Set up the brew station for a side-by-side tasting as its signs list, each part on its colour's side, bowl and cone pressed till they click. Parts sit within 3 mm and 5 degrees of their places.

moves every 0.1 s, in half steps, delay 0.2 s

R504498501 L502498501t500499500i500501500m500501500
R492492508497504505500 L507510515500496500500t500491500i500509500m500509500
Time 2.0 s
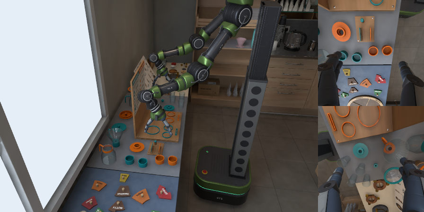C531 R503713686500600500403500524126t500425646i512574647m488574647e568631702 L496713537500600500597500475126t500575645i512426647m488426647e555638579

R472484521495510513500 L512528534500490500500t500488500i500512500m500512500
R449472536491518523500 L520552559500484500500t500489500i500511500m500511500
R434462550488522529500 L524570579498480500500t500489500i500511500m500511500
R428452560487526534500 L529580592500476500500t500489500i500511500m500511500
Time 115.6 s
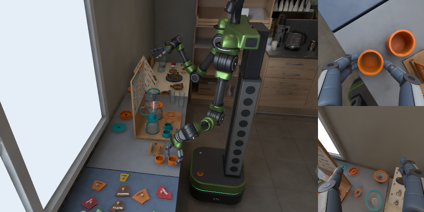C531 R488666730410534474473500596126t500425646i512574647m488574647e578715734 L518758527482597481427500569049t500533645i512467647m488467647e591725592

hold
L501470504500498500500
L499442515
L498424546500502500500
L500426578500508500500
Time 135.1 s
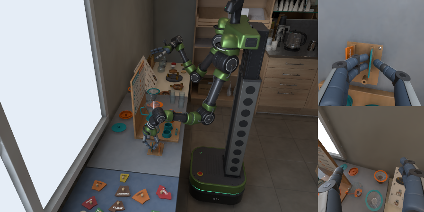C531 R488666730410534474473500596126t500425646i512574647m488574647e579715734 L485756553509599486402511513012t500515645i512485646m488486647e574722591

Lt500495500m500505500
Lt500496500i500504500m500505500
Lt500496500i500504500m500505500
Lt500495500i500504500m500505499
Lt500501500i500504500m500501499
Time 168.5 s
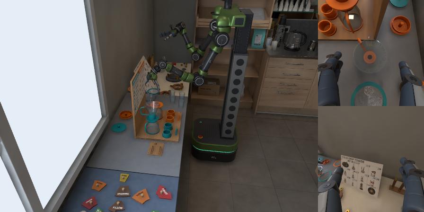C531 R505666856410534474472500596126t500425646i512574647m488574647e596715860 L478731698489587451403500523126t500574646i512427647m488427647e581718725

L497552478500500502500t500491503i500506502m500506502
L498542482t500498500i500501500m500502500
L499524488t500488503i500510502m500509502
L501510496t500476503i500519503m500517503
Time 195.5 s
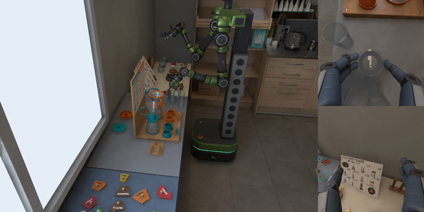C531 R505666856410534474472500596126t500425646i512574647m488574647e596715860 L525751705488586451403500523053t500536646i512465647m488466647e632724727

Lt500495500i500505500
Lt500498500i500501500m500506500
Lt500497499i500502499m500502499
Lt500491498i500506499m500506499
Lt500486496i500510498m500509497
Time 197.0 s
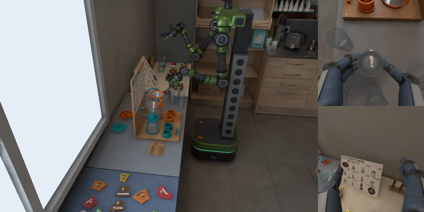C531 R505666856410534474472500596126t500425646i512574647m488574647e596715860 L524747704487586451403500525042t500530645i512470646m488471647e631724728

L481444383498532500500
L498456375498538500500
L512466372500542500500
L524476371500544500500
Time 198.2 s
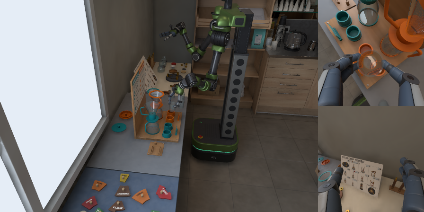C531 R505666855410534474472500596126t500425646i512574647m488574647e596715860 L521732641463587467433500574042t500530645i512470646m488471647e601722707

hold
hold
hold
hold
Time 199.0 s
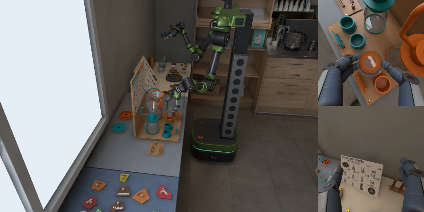C531 R505666855410534474472500596126t500425646i512574647m488574647e596715860 L517736632466587464428500569042t500530645i512470646m488471647e598720703

L502528501
L502528501
L502530501
L502526501
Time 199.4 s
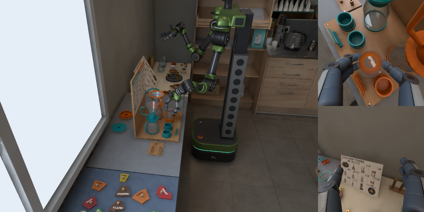C531 R505666855410534474472500596126t500425646i512574647m488574647e596715860 L517740632466587464428500569042t500530645i512470646m488471647e598720704

L502518500
hold
hold
hold
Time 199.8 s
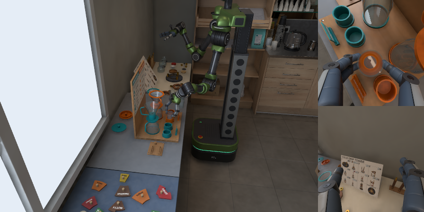C531 R505666855410534474472500596126t500425646i512574647m488574647e596715860 L517745632466587465428500569042t500530645i512470646m488471647e599721705

Lt500491498i500509498m500509498
Lt500497500i500503500m500503500
Lt500501500i500499500m500499500
Lt500502500i500498500m500498500
Lt500503500i500496500m500496500
Lt500504500i500496500m500496500
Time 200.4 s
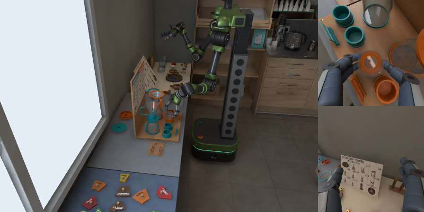C531 R505666855410534474472500596126t500425646i512574647m488574647e596715860 L517745632466587464428500569045t500532645i512469647m488470647e599721705

Lt500508500i500493500m500492500
Lm500493500
hold
hold
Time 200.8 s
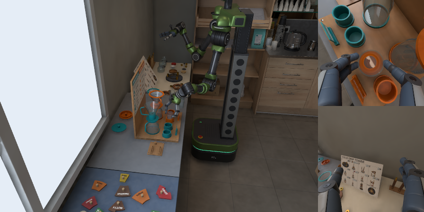C531 R505666855410534474472500596126t500425646i512574647m488574647e596715860 L517745632466587464428500569056t500537645i512463647m488464647e599721705

hold
hold
L508478508
L514458515
L518444527502504500500
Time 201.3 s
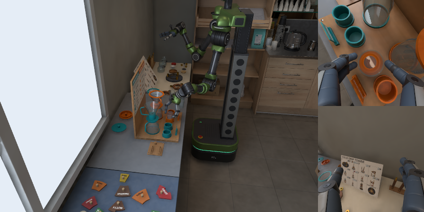C531 R505666855410534474472500596126t500425646i512574647m488574647e596715860 L517745632466587464428500569062t500540645i512461647m488461647e599721705

L520444541503506497500t500504500i500496500m500496500
L514462571503510497500t500513500i500487500m500487500
L505482600503510497500t500520500i500480500m500480500
L494498616505508495500t500525500i500475500m500475500
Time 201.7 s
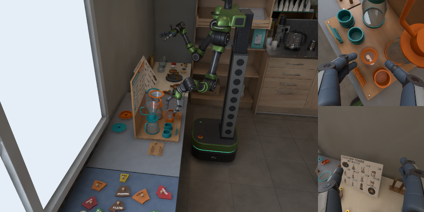C531 R505666855410534474472500596126t500425646i512574647m488574647e596715860 L519737636466588466429500570064t500541645i512460647m488460647e600721706

L483504623505504495500t500523500i500477499m500476499
L473506621505500495500t500516500i500484499m500484499
L461504618505498495500
L452500614507494494500
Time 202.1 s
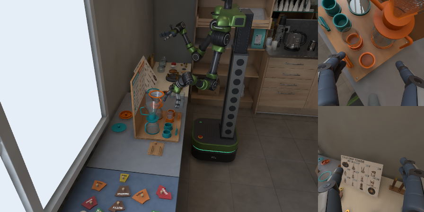C531 R505666856410534474472500596126t500425646i512574647m488574647e596715860 L518736658467589470432500574123t500571646i512431647m488430647e604724715

L446498611509492494500
L441496608510490491500
L436492605512490491500
L434492604516488488500
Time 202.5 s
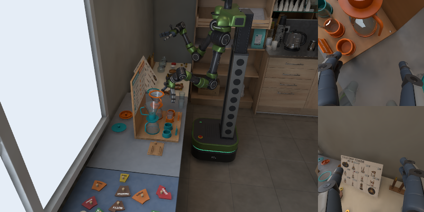C531 R505666856410534474472500596126t500425646i512574647m488574647e596715860 L511736677472592471430501571126t500575646i512426646m488426646e605724720

L432492604518486488500
L434492604521486485500
L436494605523486484500
L443496608525486482500
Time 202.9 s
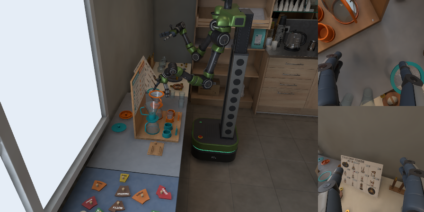C531 R505666856410534474472500596126t500425646i512574647m488574647e596715860 L497735699482596479424500565126t500575646i512426646m488426646e595723721

L447498609527486482500
L457500596525488484500
L467500578522492487500
L482500547515496493500
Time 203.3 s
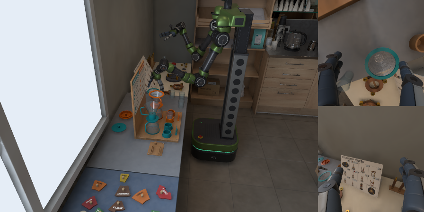C531 R505666856410534474472500596126t500425646i512574647m488574647e596715860 L487735718495600492418500558126t500575646i512426646m488426646e582719722

hold
L501498504
hold
hold
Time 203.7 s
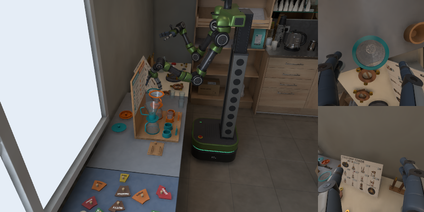C531 R505666856410534474472500596126t500425646i512574647m488574647e596715860 L484735727500600500417500555126t500575646i512426646m488426646e576716724

hold
hold
hold
L501500498
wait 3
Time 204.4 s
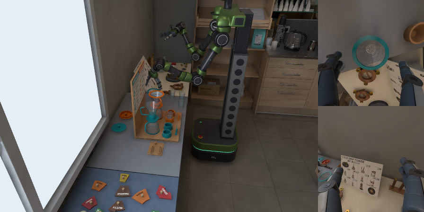C531 R505666856410534474472500596126t500425646i512574647m488574647e596715860 L484735727500600501417500556126t500575646i512426646m488426646e576716724

L500522502500498500500t500496500i500505500m500505500
L500546502498498500500t500497501i500503501m500503501
L502560501t500493502i500505502m500505502
L502554500t500499500i500501500m500501500
L504536499500500500500t500497501i500504501m500504501
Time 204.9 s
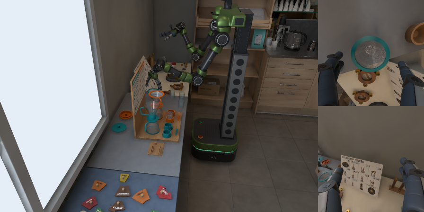C531 R505666856410534474472500596126t500425646i512574647m488574647e596715860 L484739727500600500416500555126t500573646i512430647m488429647e578717724

Lt500494502i500507501m500506501
Lt500501499i500499499m500499499
Lt500498500i500501500m500501500
Lt500499498i500501499m500501499
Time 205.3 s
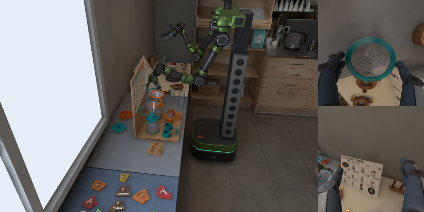C531 R505666856410534474472500596126t500425646i512574647m488574647e596715860 L484747727500600500416500555118t500569648i512433648m488433648e580718724

Lt500493498m500502499
Lt500496498i500503499m500502499
Li500503499m500503499
Lt500499500i500503500m500504500
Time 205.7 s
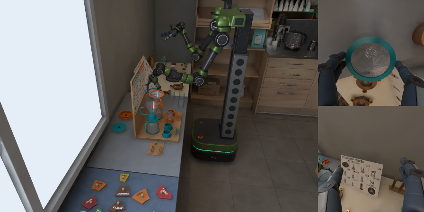C531 R505666856410534474472500596126t500425646i512574647m488574647e596715860 L484747727500600500416500555111t500564646i512436647m488435647e580718724

Lt500496501i500501501m500501501
Lt500491501i500503501m500503501
Lt500487502i500508502m500507502
Li500509502m500509502
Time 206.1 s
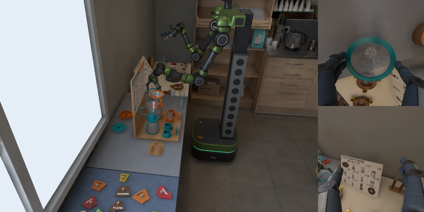C531 R505666856410534474472500596126t500425646i512574647m488574647e596715860 L484747727500600500416500555108t500562646i512437647m488437647e580718724

Lt500489501i500511501m500511501
hold
hold
Lm500509502
hold
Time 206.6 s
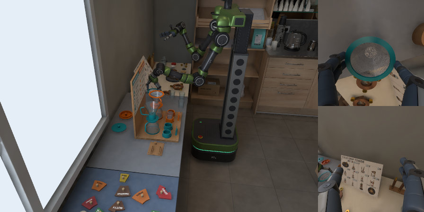C531 R505666856410534474472500596126t500425646i512574647m488574647e596715860 L484747727500600500416500555105t500561645i512438647m488438647e580718724

Lt500491501i500507501m500506501
L502494500500498500500t500493501i500506501m500506501
L505474495500492500500
L509448486500484500500m500506501
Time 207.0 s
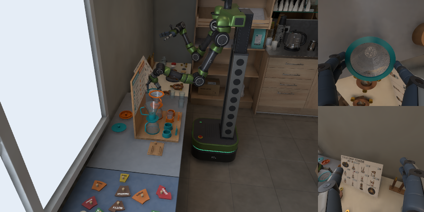C531 R505666856410534474472500596126t500425646i512574647m488574647e596715860 L484747727500600500416500555106t500560645i512437646m488438647e580718724

L520420463500474500500
L530404442500468500500m500505501
L537396428500466500500
L535396422500466500500
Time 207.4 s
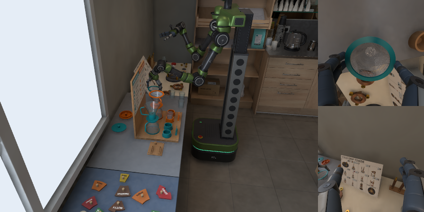C531 R505666856410534474472500596126t500425646i512574647m488574647e596715860 L486737723500600500411500545106t500561645i512437646m488437647e580718724

L532398417500466498500
L527400414500468498500
L522404409500470498500
L517406406500474500500
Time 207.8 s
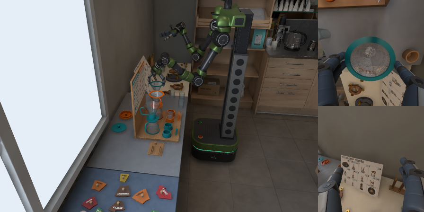C531 R505666856410534474472500596126t500425646i512574647m488574647e596715860 L491718708500600500403500525106t500561645i512437646m488437647e576716719

L512410401500476500500
L507414396500478500500
L504420392500480498500
L501426389498484499500
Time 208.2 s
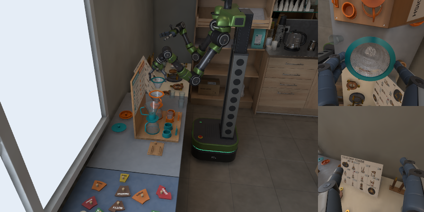C531 R505666856410534474472500596126t500425646i512574647m488574647e596715860 L494702691500600501400500508106t500561645i512437646m488437647e568710711

L496432384498488500500
L495438380498490500500
L492446379500492500500
L490452377
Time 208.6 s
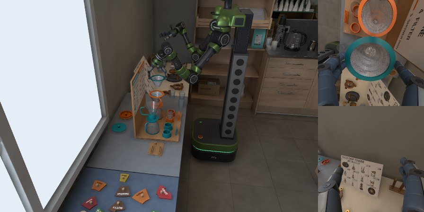C531 R505666856410534474472500596126t500425646i512574647m488574647e596715860 L493689670501600500400501498106t500561645i512437646m488437647e560700698

L490458375
L489464373499502502500
L487470372499506502500
L487476372499510502500
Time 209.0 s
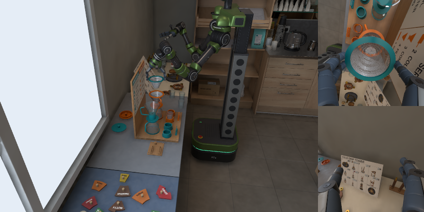C531 R505666855410534474472500596126t500425646i512574647m488574647e596715860 L491680648501600501400501496106t500561645i512437646m488437647e556689684

L486486370498512500500
L486496370498516500500
L485510372498522500500
L487524380499526502500
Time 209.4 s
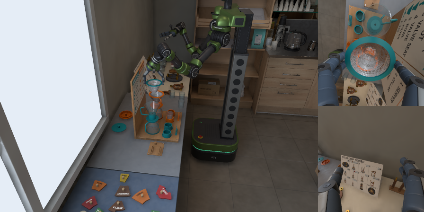C531 R505666855410534474472500596126t500425646i512574647m488574647e596715860 L488677624501600501400501502106t500561645i512437646m488437647e555675671

L491546410499528502500
L495564444499526502500
L498572476499518502500
L501568494
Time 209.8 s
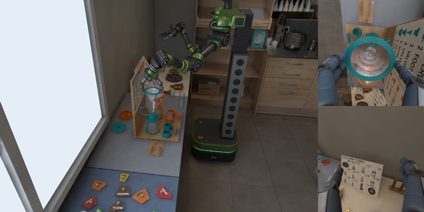C531 R505666855410534474472500596126t500425646i512574647m488574647e596715860 L485683603501600501402501518106t500561645i512437646m488437647e556658661

L502544501
L503520503
hold
hold
